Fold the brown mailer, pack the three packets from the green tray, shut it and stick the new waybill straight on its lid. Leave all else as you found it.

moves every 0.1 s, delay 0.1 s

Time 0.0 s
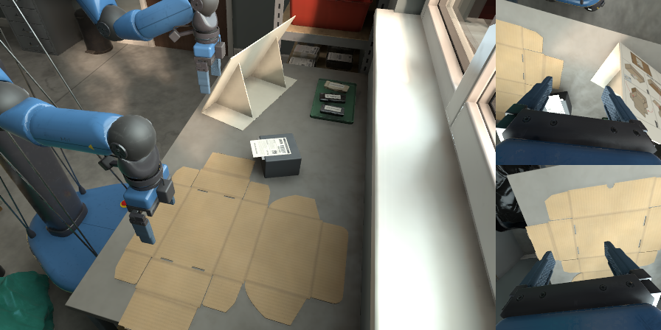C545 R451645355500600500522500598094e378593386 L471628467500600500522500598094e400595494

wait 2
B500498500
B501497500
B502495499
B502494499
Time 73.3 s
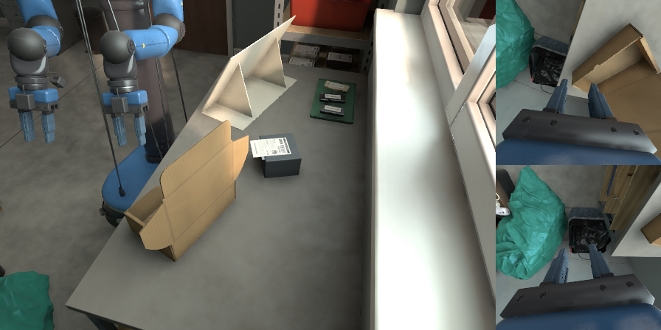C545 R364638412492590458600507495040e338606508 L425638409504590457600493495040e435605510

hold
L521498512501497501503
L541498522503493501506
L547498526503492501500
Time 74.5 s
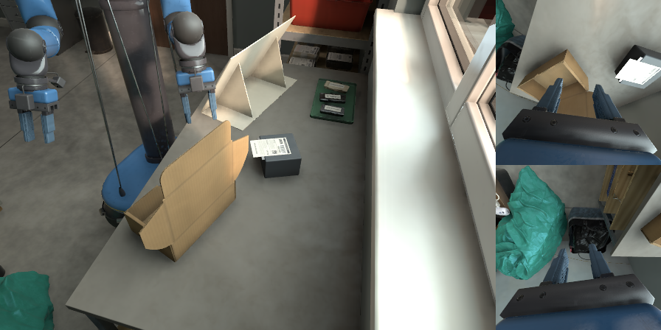C545 R364638412492590458600507495040e338606508 L472635435510595470596498527062e442607523

L546497526503488501505
L546497526503488501500
L546497526502488502504
L546499526502489502500
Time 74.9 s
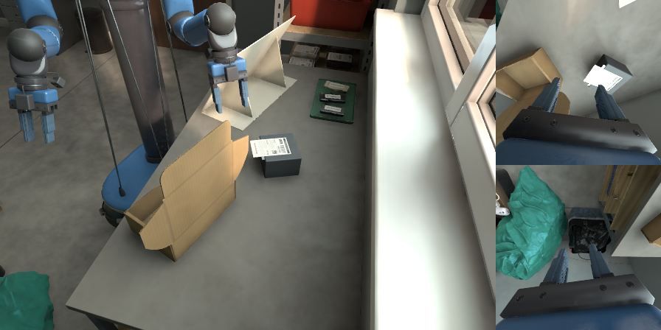C545 R364638412492590458600507495040e338606508 L493634447511596476590500544071e446607522

L546500526503488501500
L546501525503488501500
L546501525502488501500
L546502526502488501500
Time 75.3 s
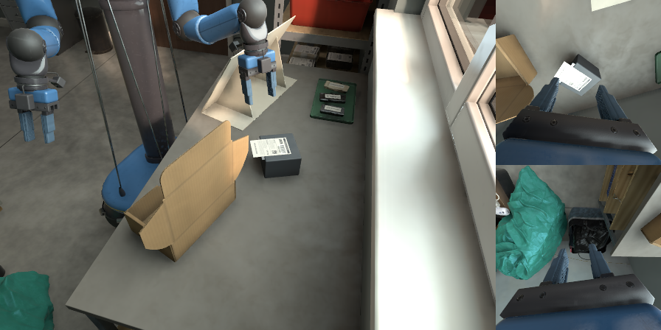C545 R364638412492590458600507495040e338606508 L513634458512597481581501559071e452606519

L546503526501488501500
L546505526501489501500
L545506525501489501500
L545506525501488500500
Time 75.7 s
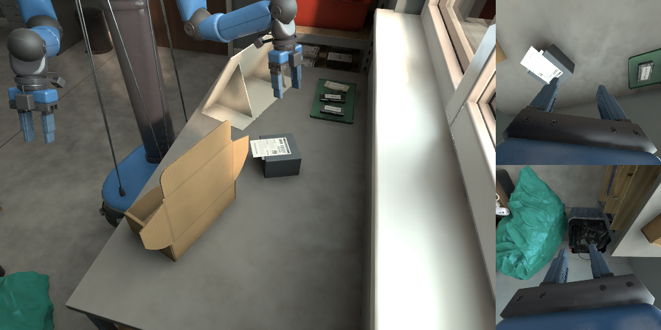C545 R364638412492590458600507495040e338606508 L531636468513598484571502571071e460604518

L545507526501489500500
L544509527501489500500
L543510527501489500500
L542512528501490499500
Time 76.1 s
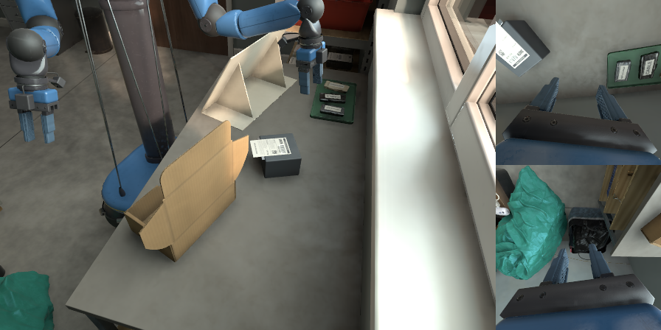C545 R364638412492590458600507495040e338606508 L551639480514598488557502582071e472600517

L541514529501490499500
L538518530500490499500
L534523531500491499500
L527529531501491499500
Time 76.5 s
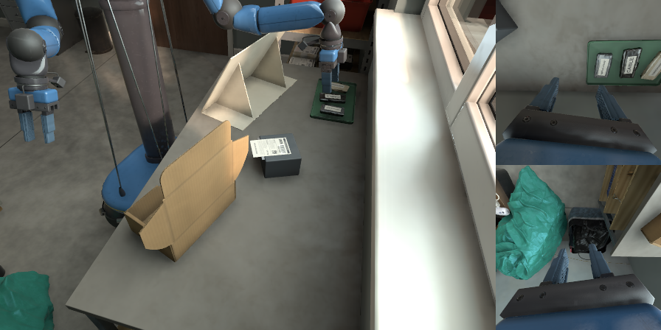C545 R364638412492590458600507495040e338606508 L569646493516598491544502590071e483595519

L521534530501492499500
L513540525500494499500
L507541519500495499500
L503527510
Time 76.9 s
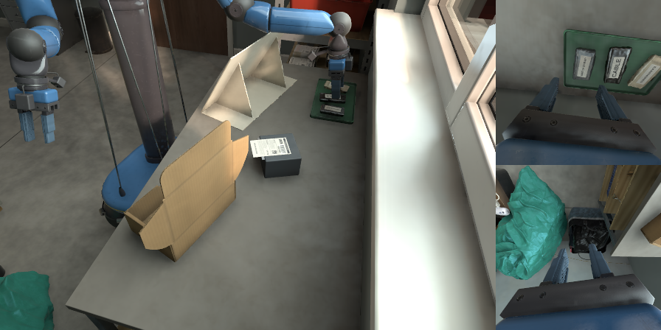C545 R364638412492590458600507495040e338606508 L579661506517598493533501595071e491591523

hold
L499500499
hold
hold
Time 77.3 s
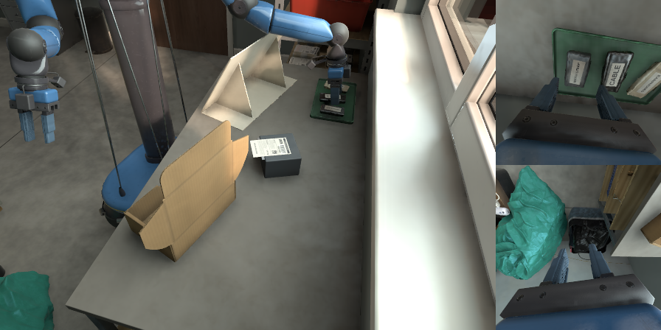C545 R364638412492590458600507495040e338606508 L580668509518598494530501595071e493589523

hold
L500500499
hold
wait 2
L494509498502499503496
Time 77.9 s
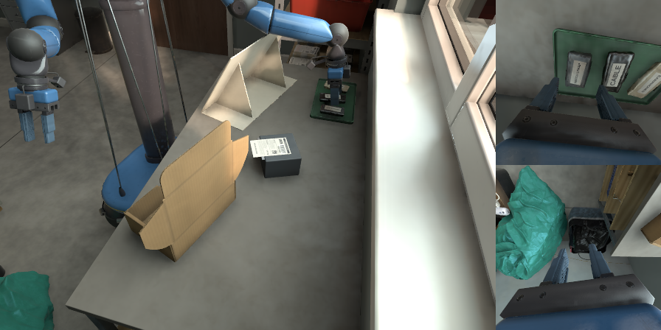C545 R364638412492590458600507495040e338606508 L580668509518598494530500595071e493589523

L489519497503497505500
L492521498502498504500
L496519500500499502500
L499516500
